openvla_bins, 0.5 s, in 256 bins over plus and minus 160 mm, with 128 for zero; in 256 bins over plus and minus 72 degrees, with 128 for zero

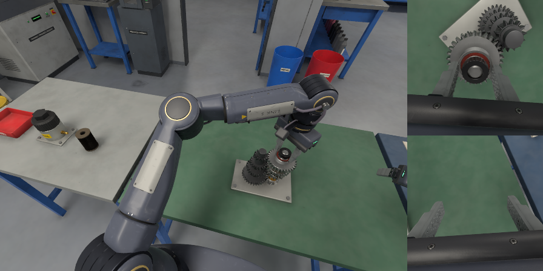R 540 122 537, 31 12 94, 87 37 -33, 90. L 257 51 622, 0 66 75, -54 -63 56, 46. Base. Camera 702, 0 -66 -75

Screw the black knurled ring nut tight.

128 128 128 128 128 128 210 128 128 128 128 61 52 107 128 128 128
